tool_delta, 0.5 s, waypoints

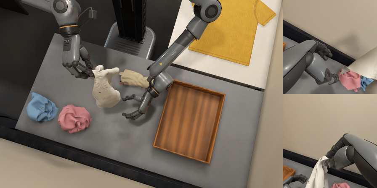R -182 703 222, 39 81 -44, -29 -34 -90, 0, tips 16 36 125, 24 50 125, 6 52 124, -13 48 121. L -77 993 142, -94 34 -5, -5 0 100, 56, tips 16 -10 123, 27 -83 124, 6 -83 125, -16 -83 121. Base. Camera 1165, 0 98 20, 100 0 0

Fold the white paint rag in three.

R500500500t503518494i499490496m500497498r499501500 L500500500t500500500i500500500m500501500r500500500 B500500500
